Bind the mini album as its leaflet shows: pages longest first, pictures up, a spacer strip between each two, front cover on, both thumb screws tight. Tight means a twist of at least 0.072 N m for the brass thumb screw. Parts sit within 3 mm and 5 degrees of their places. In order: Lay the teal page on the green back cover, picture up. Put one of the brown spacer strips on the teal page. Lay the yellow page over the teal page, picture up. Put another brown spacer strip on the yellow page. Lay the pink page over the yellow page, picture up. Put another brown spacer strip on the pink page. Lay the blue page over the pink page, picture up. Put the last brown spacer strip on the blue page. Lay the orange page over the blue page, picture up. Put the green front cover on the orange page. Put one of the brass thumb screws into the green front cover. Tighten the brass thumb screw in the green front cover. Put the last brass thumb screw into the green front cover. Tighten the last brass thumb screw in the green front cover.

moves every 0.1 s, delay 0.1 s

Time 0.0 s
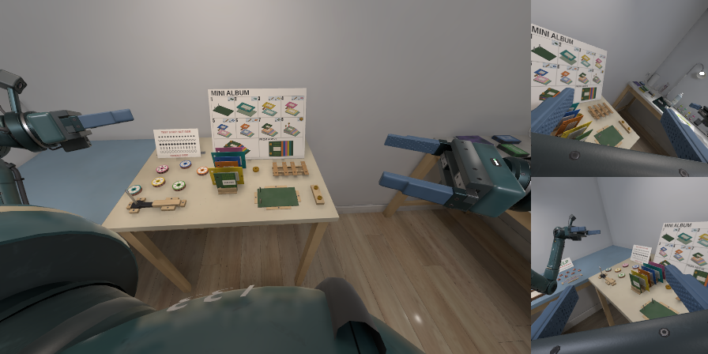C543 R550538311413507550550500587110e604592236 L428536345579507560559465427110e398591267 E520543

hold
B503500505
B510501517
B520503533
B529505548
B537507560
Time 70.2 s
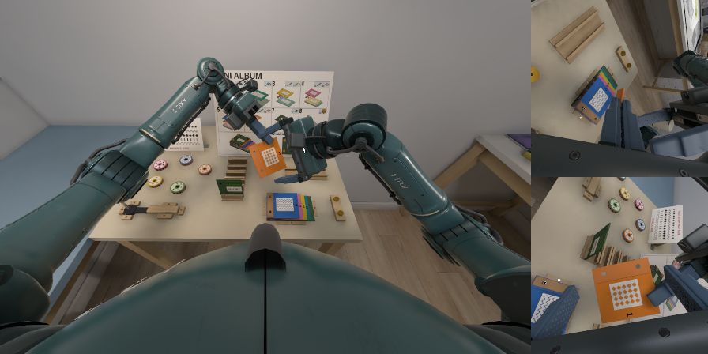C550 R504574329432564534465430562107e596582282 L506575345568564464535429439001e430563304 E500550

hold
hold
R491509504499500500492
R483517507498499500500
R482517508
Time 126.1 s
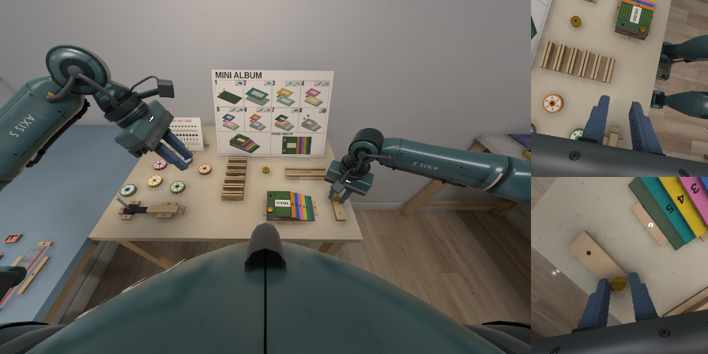C550 R559616326500600499413500550017e618549283 L456572323543590500500500400026e383554276 E500550

hold
hold
hold
hold
R500500500500500500504
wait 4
R500486500
R498472500
R485468500
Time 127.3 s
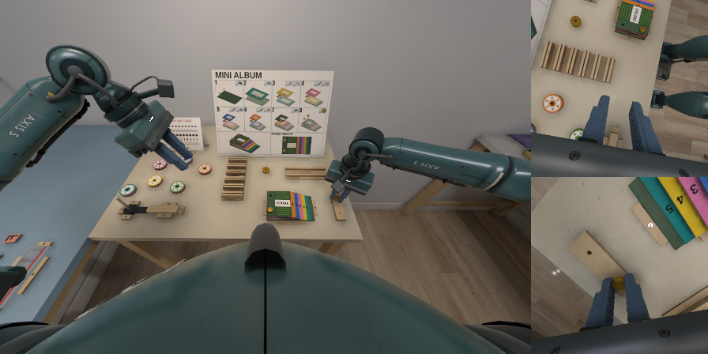C550 R559612327500600500413500550015e619547283 L456572323543590500500500400026e383554276 E500550

R469475500
R457486501
R451495501
R449499501
R449499500
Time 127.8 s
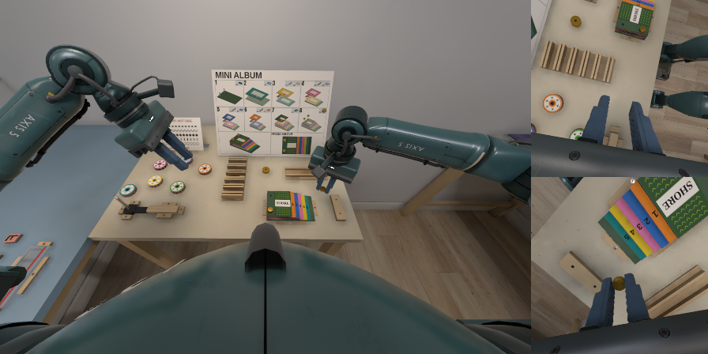C550 R540604327500600499413500550015e605548296 L456572323542591500500500400026e383554276 E500550

R449499500e460501525
R449500501
R449500501
R452501501
R468505501
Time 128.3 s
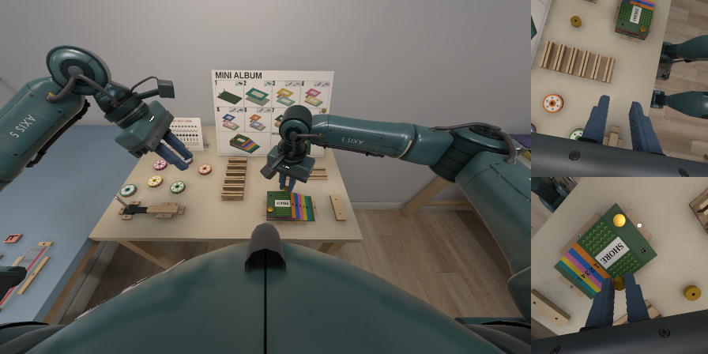C550 R513604327500600499413500550015e582549307 L456572323542591500500500400026e383554276 E500550

R485510500
R496508500
hold
R500500500
hold
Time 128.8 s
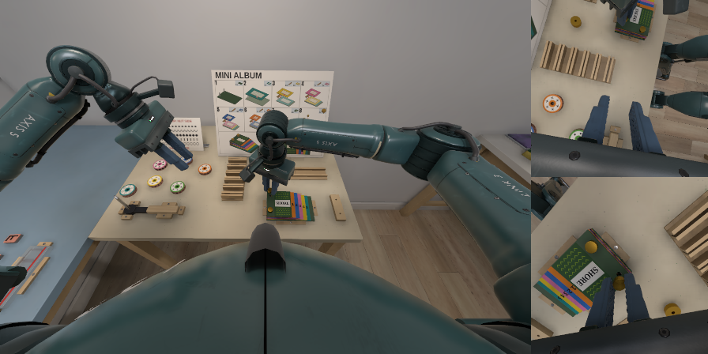C550 R506606327500600500413500550015e578550308 L456572323543590500500500400026e383554276 E500550

hold
R501502500
R500504501
R500506501
R500506501
R500505500
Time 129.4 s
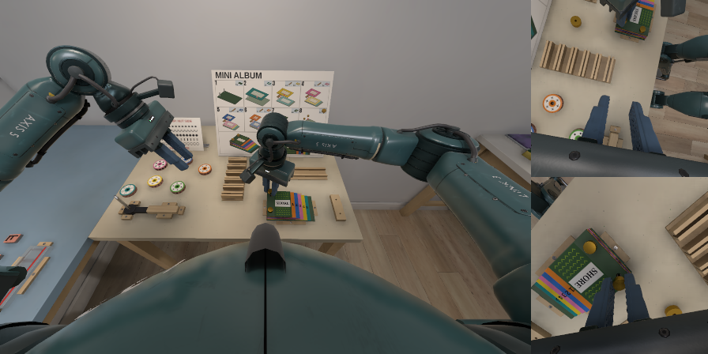C550 R506609328500600499413500550015e578551308 L456572323543590500500500400026e383554276 E500550

R500505500
R500505500
R500506500
R500506500
R500505500
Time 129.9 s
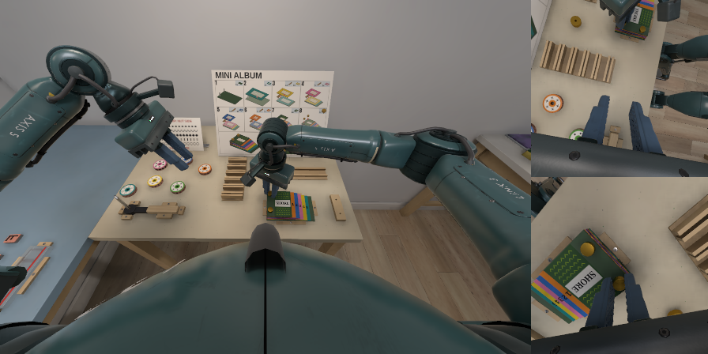C550 R507611328500600500413500550015e578553307 L456572323543590500500500400026e383554276 E500550

hold
R500500500
hold
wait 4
R500500500500521500490
R500500500500543500500
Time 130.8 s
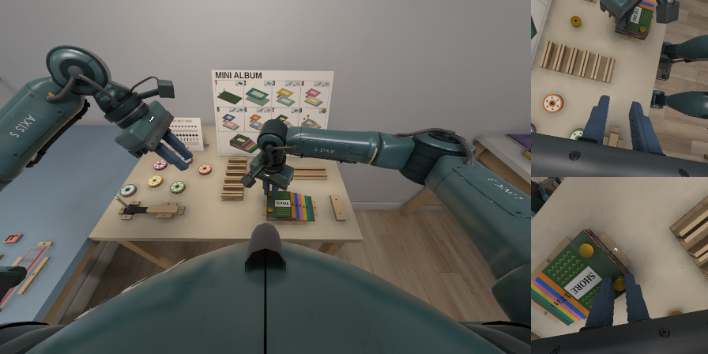C550 R507612328500600500419500559015e578553307 L456572323543590500500500400026e383554276 E500550

R500500500500552500500
R500500500500552500500
R500500500500552500500
R500500500500552500500
R500500500500552500500
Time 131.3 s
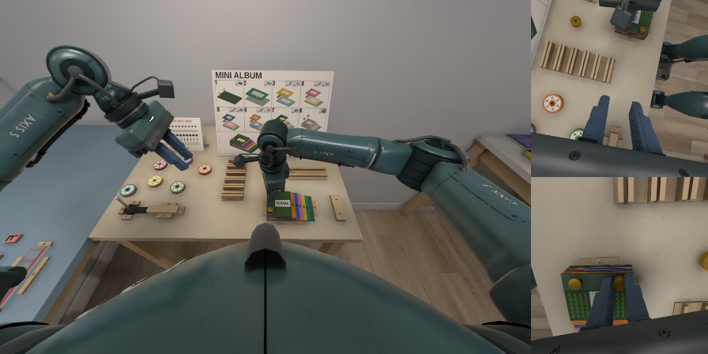C550 R507612328500600500501500600014e578557306 L456572323543590500500500400026e383554276 E500550

R500500500500552500500
R500500501500552500500
R500500501499552500500
R500500501500553500500
R500501500500553500500
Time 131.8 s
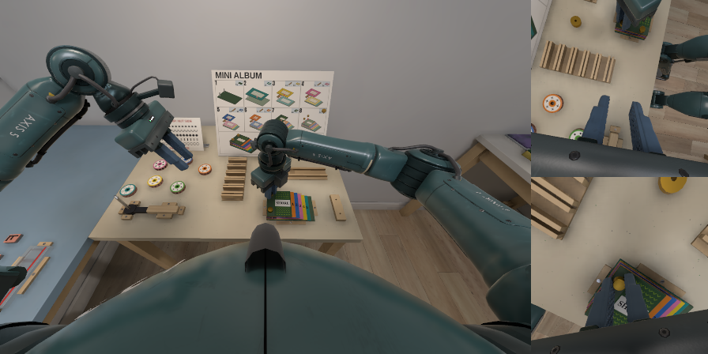C550 R507612328500600500582500557014e577562305 L456572323543590500500500400026e383554276 E500550

R500501500500552500500
R500500501500552500500e497514494
R500500501500552500500
R500500501500552500500
R500500501500552500500e499506498
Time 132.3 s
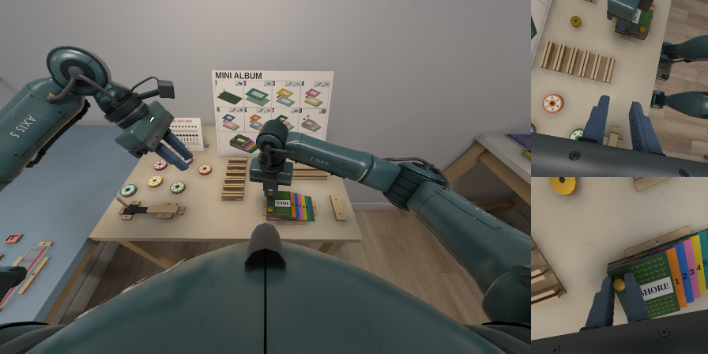C550 R507612328500600500594499466014e575568302 L456572323543590500500500400026e383554276 E500550

R500500501500553501500e501502499
R500500501500553501500
R500500501500552500500
R500500501500552500500
R500500501500549500500
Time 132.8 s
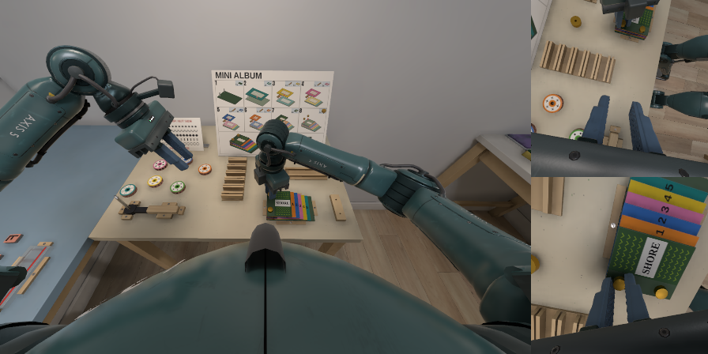C550 R506612328500600499526499404014e574572300 L456572323543590500500500400026e383554276 E500550

R500500500500531500500
R500500500501512500500
hold
hold
R500499501500477500510
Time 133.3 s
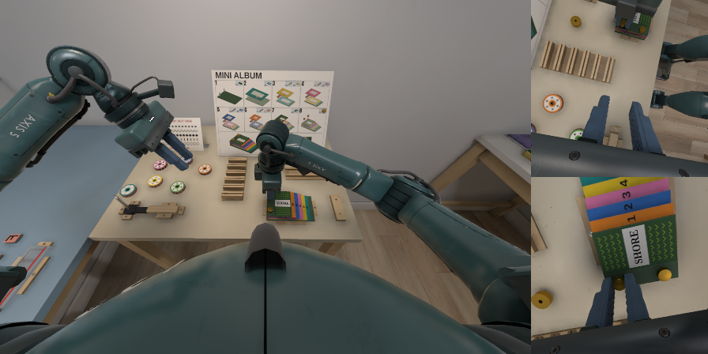C550 R506612328500600500499500400014e573574299 L456572323543590500500500400026e383554276 E500550

R500499501500454500500
R500499500500444500500
R500500499500444500500
R500500500500444500500
R500500500500443500500
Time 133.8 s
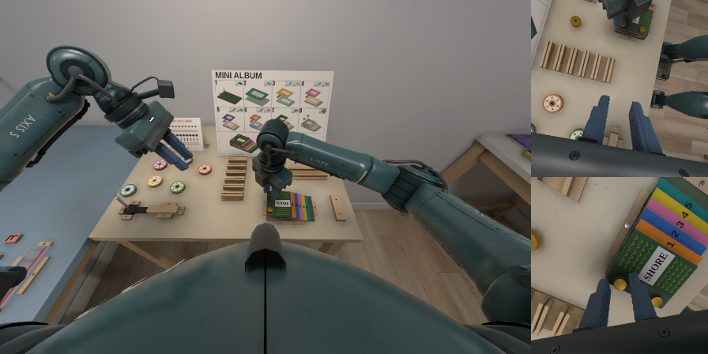C550 R507612328500600500580500439024e576567302 L456572323543590500500500400026e383554276 E500550

R500500500500443500500
R500500499500444500500
R500499500500444500500
R500500500501444500500
R500500500500444500500
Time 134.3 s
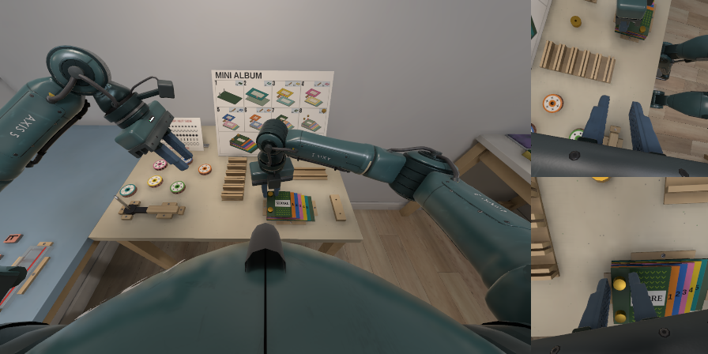C550 R506612328500600500593500537024e577561305 L456572323543590500500500400026e383554276 E500550

R500500500500443500500
R500500500500443500500
R500500500500444500500
R500500500500444500500
R500500500500444500500
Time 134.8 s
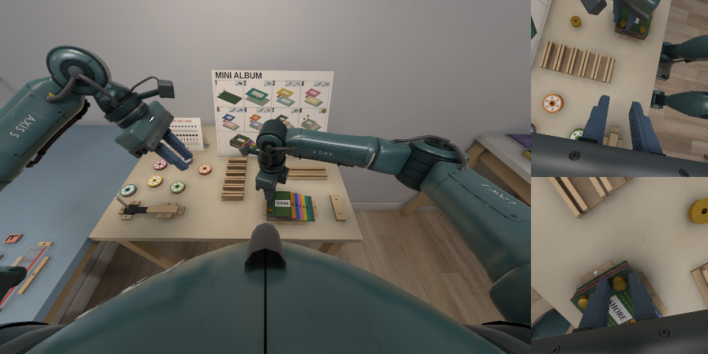C550 R506612328500600500516500599024e578555307 L456572323543590500500500400026e383554276 E500550

R500500500500444500500
R500500500500443500500
R500500500500443500500
R500500500500444500500
R500500500500444500500
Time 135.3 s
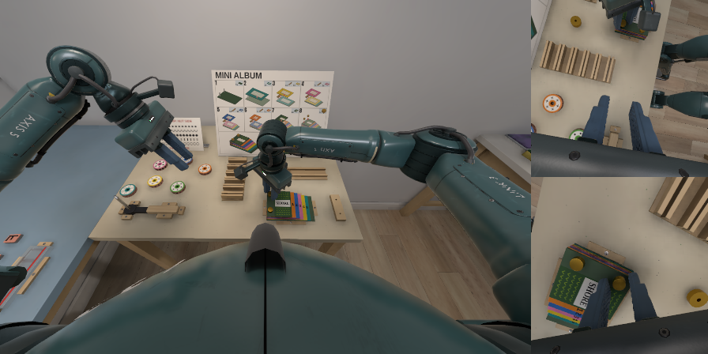C550 R506612328500600500424500564024e578551308 L456572323543590500500500400026e383554276 E500550

R500500500500444500500
R500499500500444500500
R500500500500443500500
R500500500500443500500
R500500500500444500500
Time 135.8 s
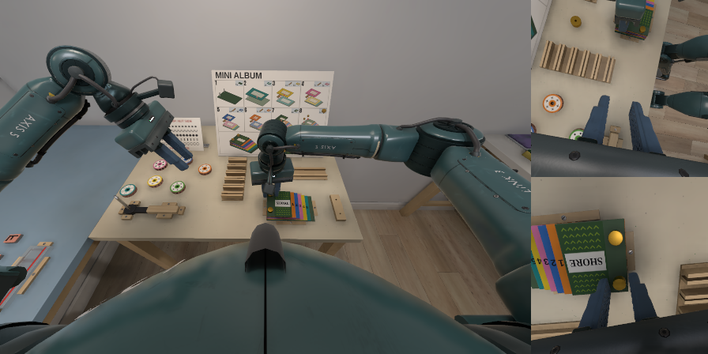C550 R507612328500600500405500467024e578547309 L456572323543590500500500400026e383554276 E500550

R500500500500444500500
R500500500500447500500
R500500500500466499500
hold
R500500500500498500500
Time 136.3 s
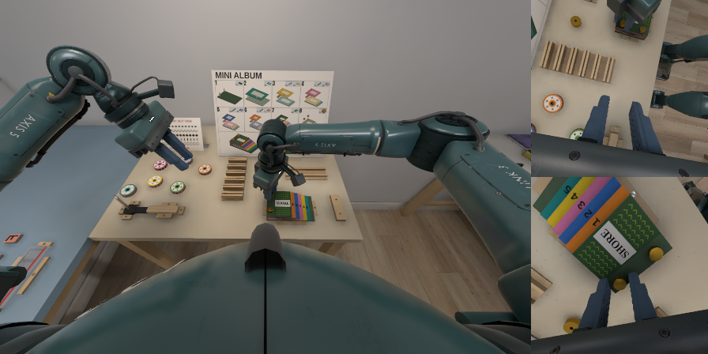C550 R506612328500600500450500414024e578545309 L456572323543590500500500400026e383554276 E500550

hold
hold
R500500500500523500483
R500500500500546500500
R500500500500556500500
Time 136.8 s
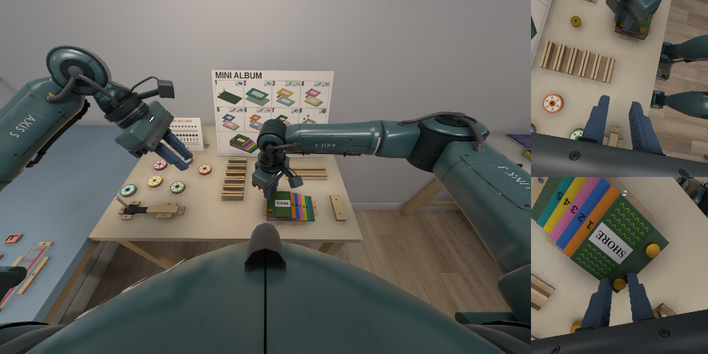C550 R506612328500600500425500434015e578546309 L456572323543590500500500400026e383554276 E500550

R500500500500556500500
R500500500500556500500
R500500500500557500500
R500500500500557500500
R500500500500556500500
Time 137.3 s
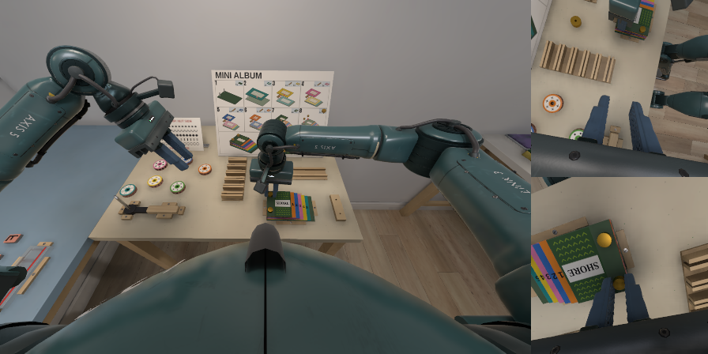C550 R507612328500600500405500530014e578549308 L456572323543590500500500400026e383554276 E500550

R500500500500556500500e501511497
R500500500500556500500
R500501500500557500500
R499501500500557500500
R499501500500556500500
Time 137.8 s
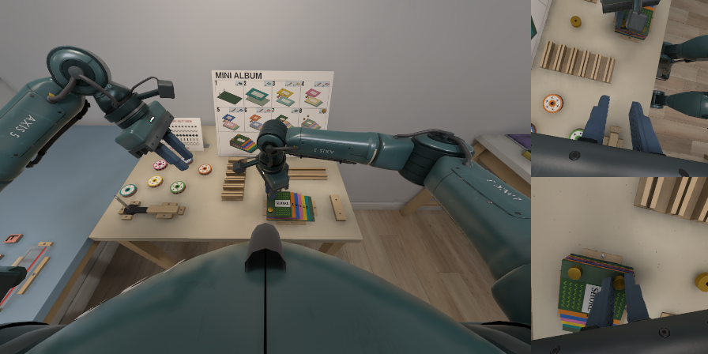C550 R507612328500600500477500597014e578554307 L456572323543590500500500400026e383554276 E500550

R499501500500556501500
R500501500500556501500
R500501500500556500500
R500501501500556500500
R499501501500557500500
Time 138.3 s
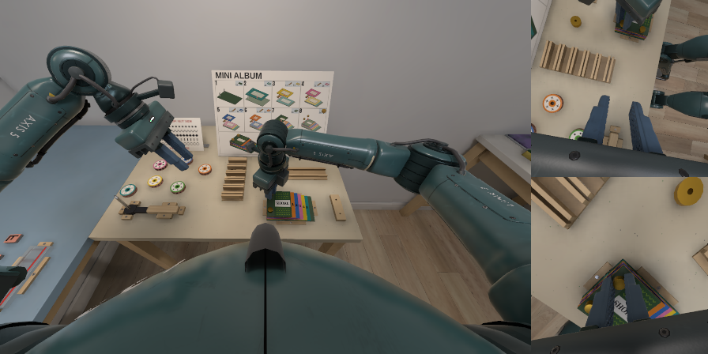C550 R507612328500600500571500571014e578559306 L456572323543590500500500400026e383554276 E500550

R499500501500557500500
R500500501500557500500
R500500501500556500500
R500500501500556500500
R500500501500556500500
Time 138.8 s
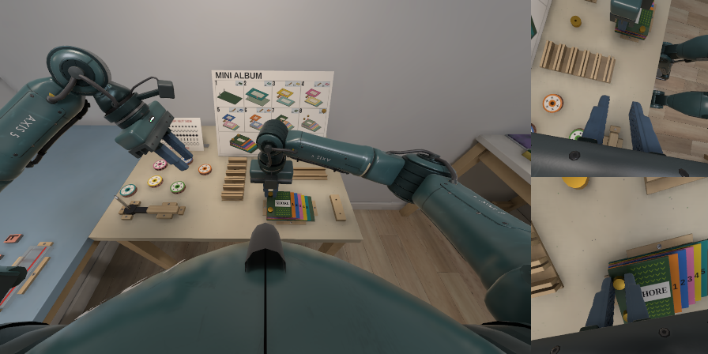C550 R507612328500600499597500476014e577564304 L456572323543590500500500400026e383554276 E500550

R500500501500557500500
R500500501500557500500
R500500501501556500500
R500500501501556500500
R500500501500553500500
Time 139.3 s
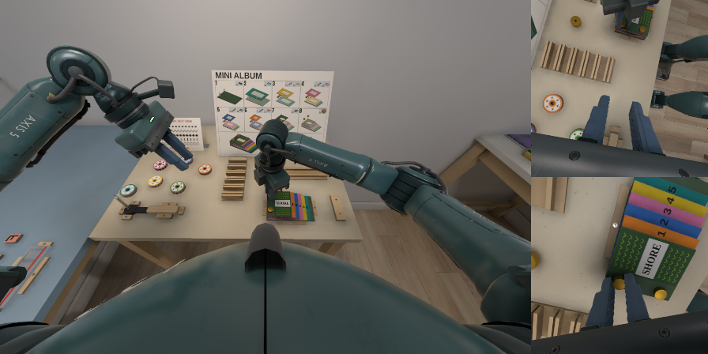C550 R506612328500600500529500404014e575571301 L456572323543590500500500400026e383554276 E500550

R500500501500534500500
R500500501500513500500
hold
hold
R500500500501477501510
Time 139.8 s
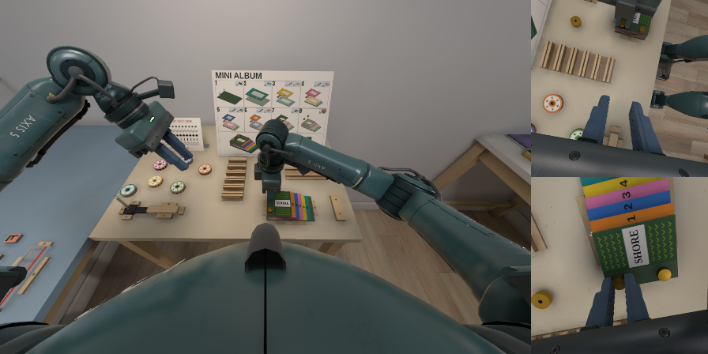C550 R506612328500600499499499400014e574573300 L456572323543590500500500400026e383554276 E500550

R500500500501454501500
R500500500500443500500
R500500500500443499500
R500500500500444500500
R500500500500443500500
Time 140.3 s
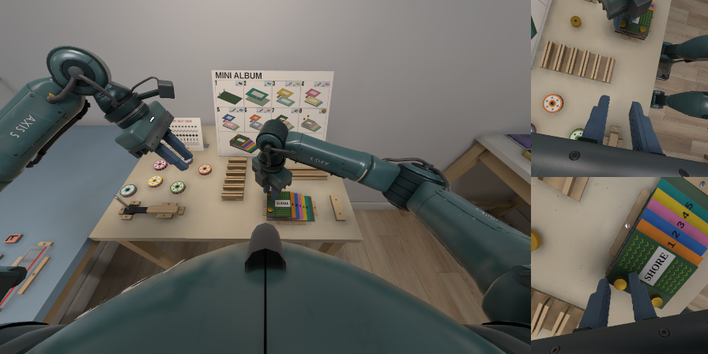C550 R506612328500600500580500440024e576566303 L456572323543590500500500400026e383554276 E500550

R500500500500443500500
R500500500500444500500
R500500500500444500500
R500500500500443500500
R500500500500443500500
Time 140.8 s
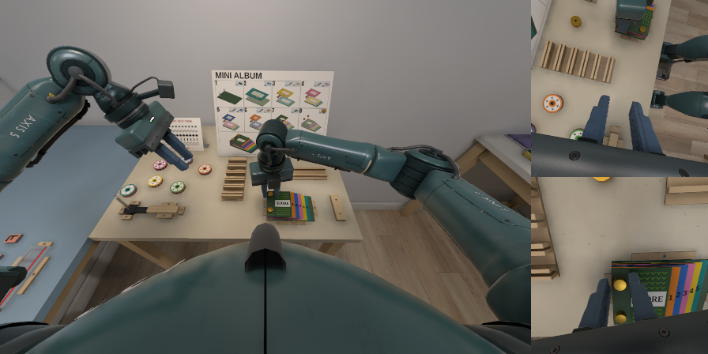C550 R506612328500600500592500538024e577560305 L456572323543590500500500400026e383554276 E500550

R500500500500444501500
R500500500500444501500
R500500499500444500500
R500499500500443500500
R500500500500443500500
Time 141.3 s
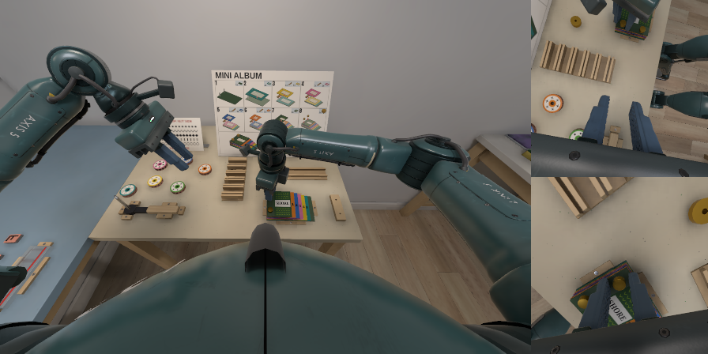C550 R506612328500600500515500599024e578555307 L456572323543590500500500400026e383554276 E500550

R500500500500444500500
R500500500500444500500
R500500500500443500500
R500500500500443500500
R500500500500444500500
